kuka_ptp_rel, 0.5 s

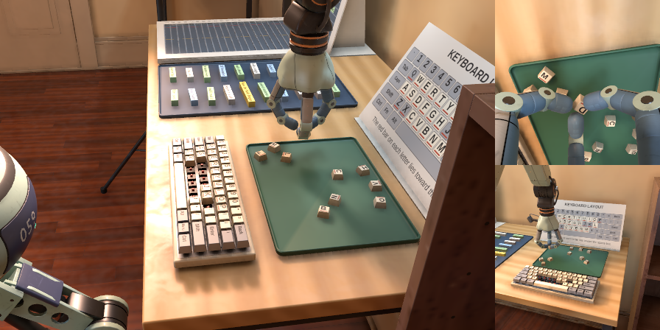R joints -12 31 96 -3 43 48, 493 107 53, 0 0 -100, 83 -56 0, 15, tips 0 -15 131, 15 7 132, -14 6 132. Torso joints 211. Base. Camera 325 -637 480, 8 83 -55, 100 -9 1

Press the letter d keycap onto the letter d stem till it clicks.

PTP_REL {A1 1.05, A2 -9.19, A3 15.75, A4 -0.10, A5 -6.76, A6 -52.40}
GRIP(0.4)
